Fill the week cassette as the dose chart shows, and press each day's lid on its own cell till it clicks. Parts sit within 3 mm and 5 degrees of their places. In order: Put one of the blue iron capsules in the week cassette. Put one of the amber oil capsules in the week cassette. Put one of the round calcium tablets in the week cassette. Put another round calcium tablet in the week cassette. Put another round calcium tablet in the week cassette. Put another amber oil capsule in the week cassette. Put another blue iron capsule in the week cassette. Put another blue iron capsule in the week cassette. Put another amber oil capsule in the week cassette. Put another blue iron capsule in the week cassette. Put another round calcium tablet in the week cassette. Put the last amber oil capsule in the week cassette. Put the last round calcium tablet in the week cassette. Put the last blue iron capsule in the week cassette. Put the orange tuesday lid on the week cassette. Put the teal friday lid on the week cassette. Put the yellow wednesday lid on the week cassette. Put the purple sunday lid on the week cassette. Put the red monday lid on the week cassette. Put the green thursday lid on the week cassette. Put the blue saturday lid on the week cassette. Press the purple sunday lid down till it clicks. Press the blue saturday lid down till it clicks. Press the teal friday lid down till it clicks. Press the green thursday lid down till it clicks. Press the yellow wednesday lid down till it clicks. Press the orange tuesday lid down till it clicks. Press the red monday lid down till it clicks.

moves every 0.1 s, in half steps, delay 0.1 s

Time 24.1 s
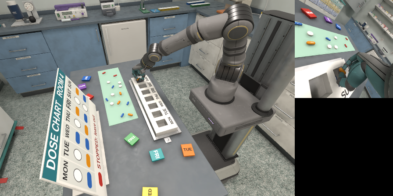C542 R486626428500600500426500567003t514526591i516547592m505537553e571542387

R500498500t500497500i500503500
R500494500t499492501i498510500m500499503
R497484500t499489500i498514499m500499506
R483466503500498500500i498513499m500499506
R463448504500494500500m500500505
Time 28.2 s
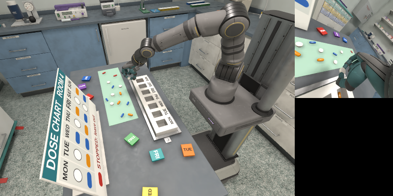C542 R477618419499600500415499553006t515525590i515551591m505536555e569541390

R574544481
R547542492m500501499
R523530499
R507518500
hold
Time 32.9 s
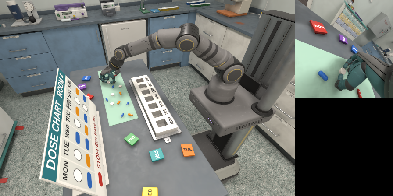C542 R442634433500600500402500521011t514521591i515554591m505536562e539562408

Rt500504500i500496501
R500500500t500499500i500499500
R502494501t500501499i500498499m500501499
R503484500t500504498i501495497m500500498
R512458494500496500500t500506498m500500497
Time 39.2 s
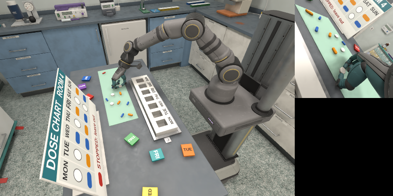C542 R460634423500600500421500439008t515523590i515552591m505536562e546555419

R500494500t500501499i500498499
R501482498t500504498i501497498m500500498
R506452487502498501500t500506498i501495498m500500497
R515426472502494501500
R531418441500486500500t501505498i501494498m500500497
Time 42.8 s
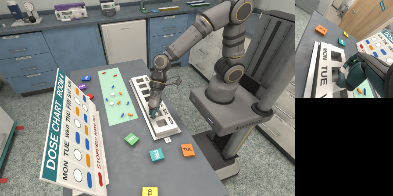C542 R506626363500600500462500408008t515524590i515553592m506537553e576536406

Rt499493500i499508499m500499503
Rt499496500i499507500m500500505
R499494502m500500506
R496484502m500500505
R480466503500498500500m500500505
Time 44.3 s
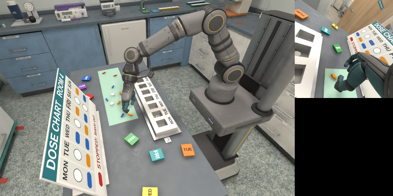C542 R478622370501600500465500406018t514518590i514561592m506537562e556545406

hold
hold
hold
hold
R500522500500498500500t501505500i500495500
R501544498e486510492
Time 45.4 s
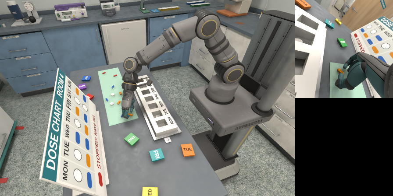C542 R478632370500600500467500406009t515523590i515553592m506537562e552548405

Rt500503500i500495500
Rt500503500i500495500
Rt500503500i500495500
Rt500503500i501495500
R500500503t500500499i500499499
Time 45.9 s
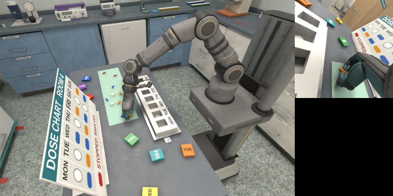C542 R478634370500600500467500406003t515527591i515547592m506537562e551549405

R500494503t501503498i501497498m500500498
R503482502t501505497i501495496m500500497
R517454497i501495497
R537430492500502500500t500506498i501494498m500500497
R567416488i501494498
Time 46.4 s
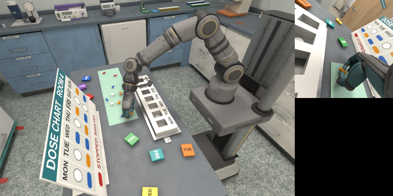C542 R478632370500600500467500406002t515527590i516546591m506537560e552548405

R594420485500504500500m500500497
R615450483501504498500t501506498
R625484485501506498500
R613520492m500500498
R592540498
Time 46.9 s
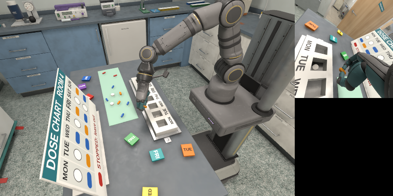C542 R496619367500600500464500407001t514528590i516545592m506537556e572537406

R558542501501502498500
R528532502m500500498
R509518501
hold
hold
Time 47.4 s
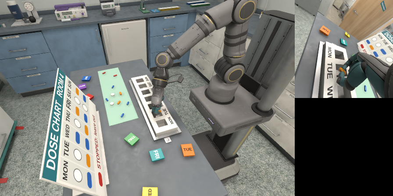C542 R509625367500600501462500407001t515528590i516545592m506537554e579535407

hold
R499500502
hold
Rt501503499i501497498
R500498500t499500500i500499500
Rt500499500i500501500
Rt500498500i500502500
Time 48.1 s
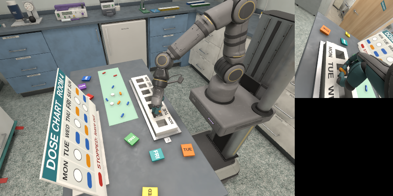C542 R509626367500600501462501407002t514527591i516546592m506537553e579535407

Rt501498500i500502500
Rt500497500i499503500
R499496502t499492501i498510499m500499503
R499490502t499492501i498511499m500500505
R487474508499502502500t500496500m500500505
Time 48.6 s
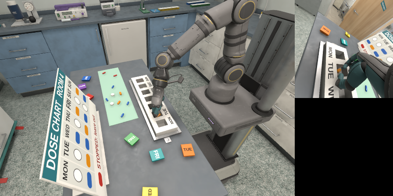C542 R509625367500600501462501407012t514521591i515553592m506536555e579535407

R465452519500508500500t500500499m500500505
R436440536500518500500m500500504
R409436549500530500500m500500503
R390448559500538500500
R379464564500544500500m500500501
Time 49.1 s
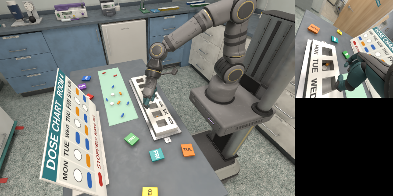C542 R499616372500600500453500412016t514519590i514559591m506536561e579535408

R375484566500548500500
R375498564499550502500
R376510562499550502500
R374520561499550502500
R373530560500550503500
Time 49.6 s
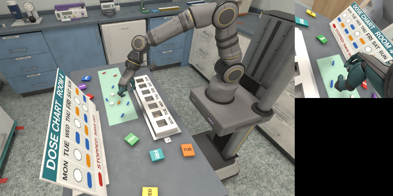C542 R474613385501600500427500432016t514519590i514559591m506536562e566540407

R372536557502548501500
R380540553502544501500
R393538545502536501500
R421534532500526503500
R453528518
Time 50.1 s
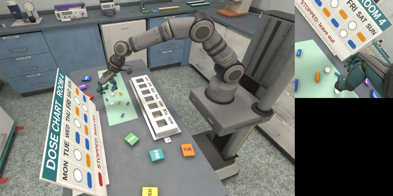C542 R450620396501600500410501457016t514519590i514559591m506536562e549551406

R480520508
hold
hold
hold
hold
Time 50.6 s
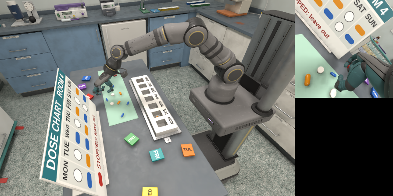C542 R446624397500600500408500461016t514519590i514559591m506536562e544556405

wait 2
R501522498t500503500i500497500
R504544498t501505500i501495500
R504556498
R503550500i501495500
R501536498t500502500i500495500
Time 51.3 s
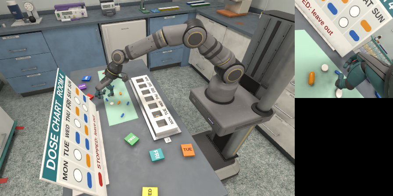C542 R446630397500600500408500461010t515523590i515555591m506536562e543556406

R500526500i500495500
Rt500502500i500495500
Rt500503500i501495500
Rt500503500i500495500
Rt500503500i501495500
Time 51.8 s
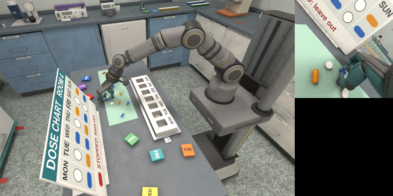C542 R446634396500600500408500461003t515526590i515548591m506536562e542558406

Rt500504500i501496500
R502500501t500500499i500499499
R502494501t500502498i500498498m500500499
R503482500500502500500t501505497i501496497m500500497
R512454496500506500500
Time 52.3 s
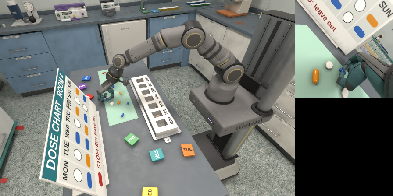C542 R447634397500600500408500461001t515528590i516546591m506536561e542558406

R528430488500514500500t501506498i501495498m500500497
R557422479500524500500i500494498m500500497
R585428467500536500500
R604444460500542500500i501494497m500500497
R611458456498546499500
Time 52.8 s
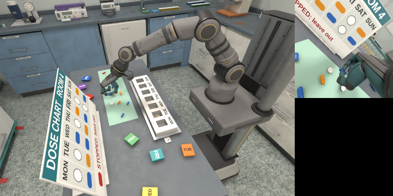C542 R456621393500600500403500474000t515529590i516545592m506537557e552549402

R613472457498548499500
R613480457498548499500m500500498
R612488459500548500500e602470476
R611496461501546498500e596478489
R613512464501546498500m500501499e583482500
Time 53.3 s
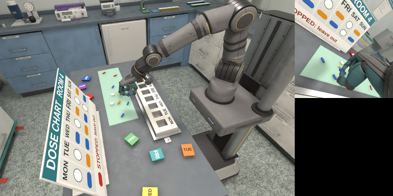C542 R479616384500600500400500507000t515529590i516545592m506537554e574538395

R614526470501546498500e573488507
R604540478500542500500e558494497
R586548485502534501500e547502479
R556544493502524501500
R528532498
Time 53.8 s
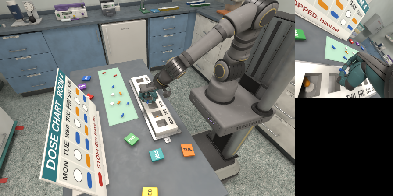C542 R499623379500600500406500534000t515529590i516545591m506538553e589536394

R510518500
hold
hold
hold
Rt500504498i501495497
R498498499t500502499i500498499
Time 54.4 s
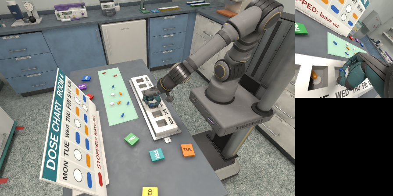C542 R502626379500600500408500538000t515529590i516545591m506538553e591537391

Rt500499500i500501500
Rt500499500
Rt500498500i500502500
R499498502t500498500i500502500
R499494502t500495500i499506500m500500501
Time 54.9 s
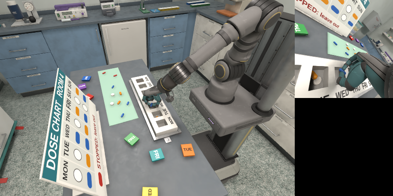C542 R502626378500600500408500538003t515527590i516546592m506538553e591537391

R496486502t499490500i498512499m500499504
R483464507500498500500t499493500m500500505
R464446514t499497500i499508500m500500505
R441444525500496500500m499500505e473496520
R422456531500494500500m499499504e462504495
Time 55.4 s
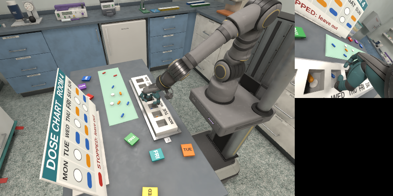C542 R500621379500600500407500537017t514519590i514559591m506537558e590536394

R409478536500492500500e447514468
R396506540500490500500e428526452
R398528541500490500500m500500501
R408542538498492499500
R432542531498494499500
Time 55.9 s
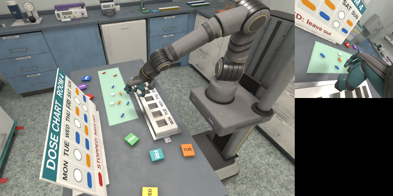C542 R483617385500600500405500532016t514519590i514560592m505536562e579539389

R460534518
R483522510
hold
hold
hold
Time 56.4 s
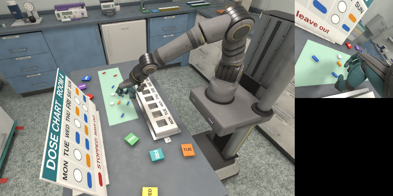C542 R474624389501600500405501530016t514519590i514560592m505536562e570543386

hold
R500522503t500502500i500497500
R499544504t501505500i501495500
R498556506
R498552506i501495500
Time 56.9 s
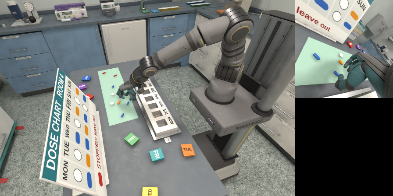C542 R474628389501600500405501530012t514522590i514557592m505536562e569543386

R499538504i500495500
R500524503t500501500i500495500
Rt500502500i500495500
R500506500t500503500i501495500
Rt500503500i501495500
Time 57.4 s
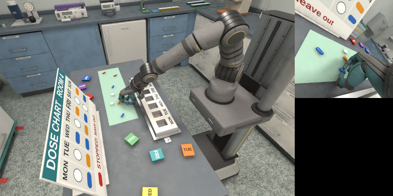C542 R474634390500600500405500530005t515525590i515550592m505536562e566546384

Rt500503500i501495500
Rt500503500i500495500
R500500500t500501500i500495500
R500494500t500501499i500499499
R503484500t501503498i501497498m500500498
